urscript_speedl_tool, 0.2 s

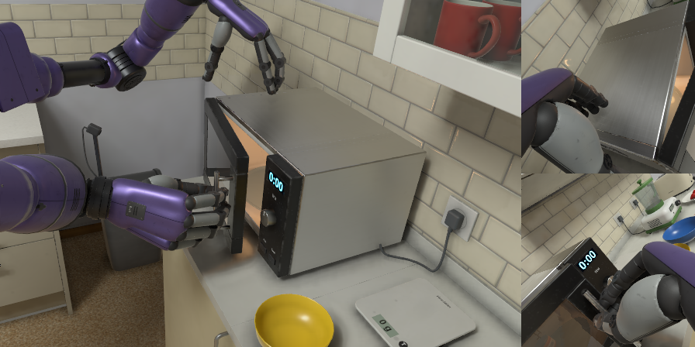R -57 567 894, 66 27 70, 73 -1 -68, 0, tips 27 68 217, 37 91 218, 7 95 219, -21 94 212, -48 93 191. L -27 411 1280, 0 100 0, -95 0 30, 168, tips 26 19 216, 37 -182 218, 7 -183 219, -22 -184 213, -49 -181 180. Camera 693, 4 49 87, 100 -8 0

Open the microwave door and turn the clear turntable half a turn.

speedl(in_tool([-0.036, -0.114, -0.132, -0.06, -0.01, 0.03]), a=5) # right
rq_move(255) # right
set_thumb([0.000, 0.000, 0.000]) # right
set_index([0.000, 0.000, 0.000]) # right
set_middle([0.000, 0.000, 0.000]) # right
set_ring([0.000, 0.000, 0.000]) # right
set_little([0.000, 0.000, 0.000]) # right
speedl(in_tool([0.000, 0.000, 0.000, 0.00, 0.00, 0.00]), a=5) # left
rq_move(0) # left
set_thumb([0.000, 0.000, 0.000]) # left
set_index([0.000, 0.000, 0.000]) # left
set_middle([0.000, 0.000, 0.000]) # left
set_ring([0.000, 0.000, 0.000]) # left
set_little([0.000, 0.000, 0.000]) # left
